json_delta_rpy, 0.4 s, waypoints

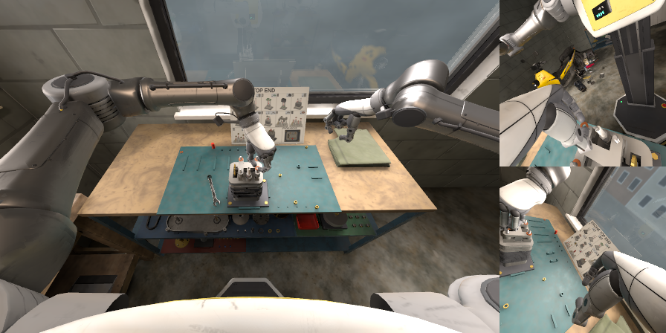R 577 -295 299, 0 0 -100, 82 57 0, 14, tips 16 30 122, 18 72 124, 7 47 80, -11 44 71. L 495 -29 226, -7 4 -100, 71 71 -2, 2, tips 17 -37 122, 19 -64 123, 7 -47 75, -11 -45 66. Base. Head 0 50. Camera 133 -2 668, 64 0 -77, 0 -100 0

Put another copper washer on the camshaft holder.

{"right": {"position": {"x": 0.1, "y": 0.0, "z": -0.1}, "grip": 0.14, "thumb": {"thumb_x": -0.5, "thumb_y": 0.1, "thumb_z": 0.0}, "index": {"index_x": 0.0, "index_y": -0.1, "index_z": -0.1}, "middle": {"middle_x": 0.0, "middle_y": 0.1, "middle_z": -0.7}, "ring": {"ring_x": 0.0, "ring_y": 0.0, "ring_z": 0.1}}, "left": {"position": {"x": 0.0, "y": 0.0, "z": -12.0}, "rotation": {"roll": -0.3, "pitch": -0.3, "yaw": 0.0}, "grip": 0.00, "thumb": {"thumb_x": 0.0, "thumb_y": -2.6, "thumb_z": -1.5}, "index": {"index_x": 0.3, "index_y": 2.4, "index_z": -1.0}, "middle": {"middle_x": -0.1, "middle_y": -0.2, "middle_z": 0.3}, "ring": {"ring_x": 0.0, "ring_y": 0.0, "ring_z": 0.1}}, "base": {"forward": 0.0, "left": -0.2, "turn_left": 0.0}}
